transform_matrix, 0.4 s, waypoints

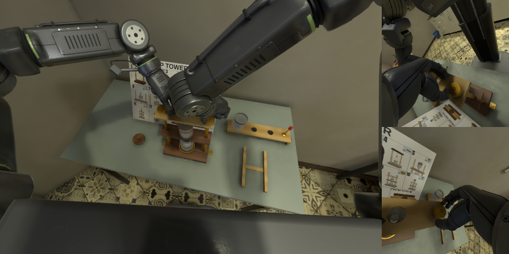R 401 -49 282, -1 0 -100, 69 -72 -1, 34, tips 12 16 104, 20 63 105, 5 62 105, -8 34 56, -18 33 50. L 427 95 289, 0 -1 -100, 67 75 0, 24, tips 4 -28 101, 20 -65 105, 6 -65 105, -9 -34 55, -18 -33 50. Base. Head 3 59. Camera 120 -4 680, 52 3 -85, 5 -100 -1
right matrix: 0.724 0.690 -0.007 0.401 0.690 -0.724 0.003 -0.049 -0.003 -0.007 -1.000 0.282; gripper: 0.034; thumb: 0.012 0.016 0.104; index: 0.020 0.063 0.105; middle: 0.005 0.062 0.105; ring: -0.008 0.034 0.056; little: -0.018 0.033 0.050
left matrix: -0.746 0.666 0.002 0.427 0.666 0.746 -0.005 0.095 -0.005 -0.002 -1.000 0.289; gripper: 0.024; thumb: 0.004 -0.028 0.101; index: 0.020 -0.065 0.105; middle: 0.006 -0.065 0.105; ring: -0.009 -0.034 0.055; little: -0.018 -0.033 0.050
base: 0.000 0.000 0.000
head: 0.051 1.021

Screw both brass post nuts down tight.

right matrix: 0.724 0.690 -0.009 0.402 0.690 -0.724 -0.004 -0.042 -0.009 -0.003 -1.000 0.282; index: 0.020 0.062 0.105
left matrix: -0.751 0.660 0.000 0.429 0.660 0.751 -0.002 0.102 -0.001 -0.001 -1.000 0.286; gripper: 0.053; thumb: 0.016 -0.005 0.104; index: 0.020 -0.067 0.105; middle: 0.006 -0.067 0.105; little: -0.017 -0.033 0.049
base: 0.000 0.001 0.003
